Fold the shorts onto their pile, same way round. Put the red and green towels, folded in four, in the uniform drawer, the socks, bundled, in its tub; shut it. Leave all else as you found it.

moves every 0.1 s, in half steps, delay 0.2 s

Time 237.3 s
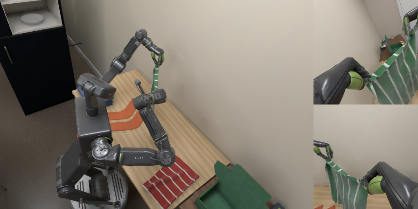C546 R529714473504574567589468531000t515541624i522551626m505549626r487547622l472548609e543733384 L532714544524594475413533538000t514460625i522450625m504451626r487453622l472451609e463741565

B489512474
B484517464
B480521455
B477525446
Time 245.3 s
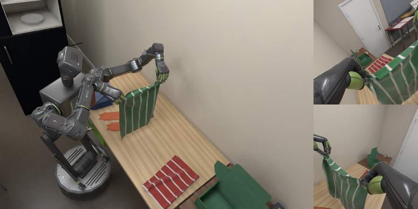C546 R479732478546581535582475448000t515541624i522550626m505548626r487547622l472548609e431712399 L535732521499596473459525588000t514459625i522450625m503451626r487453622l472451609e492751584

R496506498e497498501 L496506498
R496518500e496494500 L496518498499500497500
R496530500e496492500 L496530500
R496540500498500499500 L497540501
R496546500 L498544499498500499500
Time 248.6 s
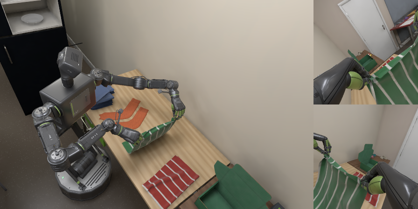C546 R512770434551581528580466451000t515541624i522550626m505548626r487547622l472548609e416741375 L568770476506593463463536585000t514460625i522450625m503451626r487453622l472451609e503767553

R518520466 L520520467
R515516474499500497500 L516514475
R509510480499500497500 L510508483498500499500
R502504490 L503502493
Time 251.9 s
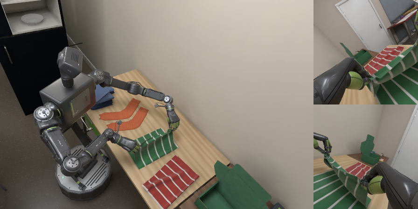C546 R509811446556580520576460449000t515541624i522551626m505548626r487547622l472548609e423772384 L567811485509590458468542585000t514460625i522450625m503451626r487453622l472451609e493787560

R474528532e509522519 L474528532
R475528530e506526520 L477528531498502499500
R475532530e504528520 L477530531
R477530529499500497500e505528522 L477530529
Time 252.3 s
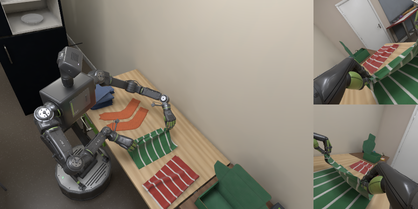C546 R504818453556580519576459449000t515541624i522551626m505548626r487547622l472548609e424778388 L562818492509590458468543584000t514460625i522450625m503451626r487453622l472451609e488790568

R477532529e503528521 L477530529
R476534528498500499500e502528523 L477530529499500497500
R476534527e502526523 L478534527
R476534527 L479536526498500499500
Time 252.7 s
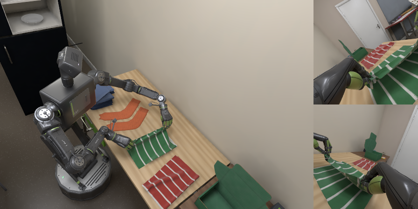C546 R500825459557580519575458449000t515541624i522551626m505548626r487547622l472548609e425784392 L558825499509590457468544584000t514460625i522450625m503451626r487453622l472451609e482793573

R479536526498500499500 L480536524
R480538524 L480536524498500499500
R482536520498500499500 L483536523
R484530515498500499500e500518520 L486530516499500497500
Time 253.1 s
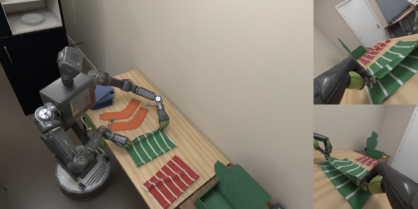C546 R496834466558580518575457450000t515541624i522551626m505548626r487547622l472548609e425790398 L554833505510589456469545584000t514460625i522450625m503451626r487453622l472451609e477796577

R489522510e502510514 L490522511
R493510506
L497500501
L498496499500500500500
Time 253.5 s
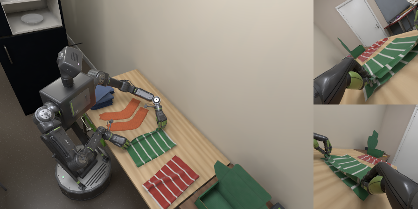C546 R493840469558580517575456450000t515541624i522551626m505548626r487547622l472548609e424795402 L551840508511589455469546583000t514460625i522450625m503451626r487453622l472451609e473799578

hold
Rt505537479m500488493l500501500 Lt506461478l500499500
Rt503525488i498487494m499496496r499506501l498506501 Lt504473487i498512494m501504496r499494501l499494501
Rt501499498i499506499m499510499r499516501l498515502 Lt502499497i499493499m500490498r499483501l498484501
Rt500481501i499518501m500522500r500523500l499521501 Lt501518500i500479500m500476501r499476500l500477500
Rt500477500i499520499r500517499l502520499 Lt501522500i499480500m501480499r500480500l501483499
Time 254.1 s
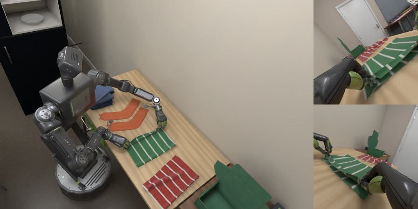C546 R493840469558580517575456450000t515542624i522552626m504549626r487550622l471552609e424795402 L551840508510589455469546583000t514459624i522449626m503449626r487450622l472448610e473799578

Rt500479501i500518499m500515500r501508499 Lt501522501i499481500m501485500r501489499
R498498499t500492500i500508499m500507500r501506499l501506499 Lt500509500i499493500m501495499r501496499l501494499
Rt500499500i500502500 Lt500501500m500499500
Rm500501500l500501500 Li500501500
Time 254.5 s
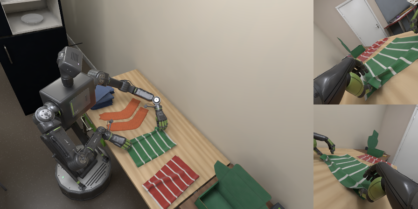C546 R493840469558580517575456450036t515520624i521573625m504571625r487569622l472574609e424795402 L552840508511589455469546583037t515480624i521427625m504428625r487428622l472429609e473799578

Ri500499500 Ll500499500
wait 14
R488488501498500499500 L497488507
R478478505 L495476520501498498500
R467466509497500501500 L492462532501496498500
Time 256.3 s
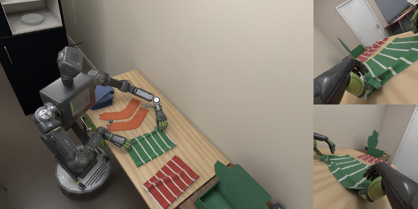C546 R493840469558580517575456450037t515521624i521573625m504572625r488573621l472575609e424795402 L551840508511589455469546583037t515479624i521427625m504427625r487427621l472425609e473799578

R464456512496498503500e508490497 L487454538501496498500e485470546
R471448515495498506500e519482502 L483448536504492497500
R481446517490498511500e526478510 L478446532507486499500
R487444518489498515500e531474514 L476444527508484502500
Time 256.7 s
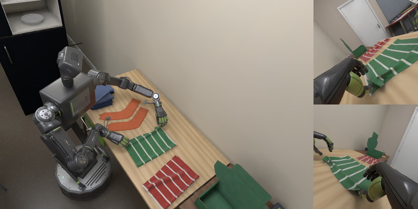C546 R487833470557581516576456452037t515521624i521573625m504572625r488573621l472575609e424794401 L550833514513589456468546583037t515479624i521427625m504427625r487427621l472425609e471795585

R492442516489496519500e534472518 L476444524510482502500
R494442517488496521500e536470521 L474444523509480504500
R496442518487496518500e538468527 L471442519509482504500e489406548
R501440521487496518500e538466531 L471442515510482502500e486428533
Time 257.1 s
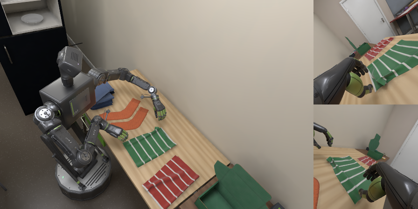C546 R484822474548587510581461457037t515521624i521573625m504572625r488573621l472575609e431789404 L546821521517591463457540581037t515479624i521427625m504427625r487427621l472425609e466781598

R506442520489498519500e538466536 L469442510510482502500e478464523
R510442520489498519500e538464538 L469442510509482504500e475492515
R513444519490496517500e537450533 L469444510509482504500
R515452516491498514500e535438525 L475452506507486503500
